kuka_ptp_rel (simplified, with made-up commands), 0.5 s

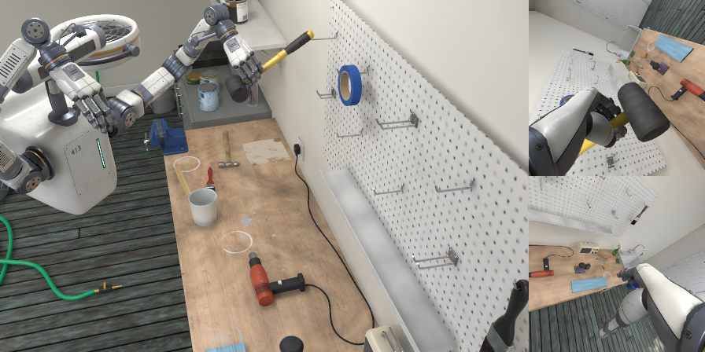R joints 159 31 -86 85 -62 111 -119, 293 -90 844, 0 0 -100, 100 0 0, 96, tips 15 -12 123, 21 106 124, 4 106 125, -13 107 122, -28 104 102. L joints -12 97 63 81 -76 95 127, 376 457 723, 36 31 -88, -68 73 -2, 13, tips 16 -29 124, 22 -58 126, 3 -57 125, -12 -60 121, -27 -58 109. Torso joints 930. Camera 1225 -799 1481, -43 67 -60, 85 52 -3

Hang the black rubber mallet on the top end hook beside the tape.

L: PTP_REL {A1 -0.42, A2 -0.98, A3 -0.62, A4 0.27, A5 -0.41, A6 -0.93, A7 -0.83}
L: GRIP(0.0)
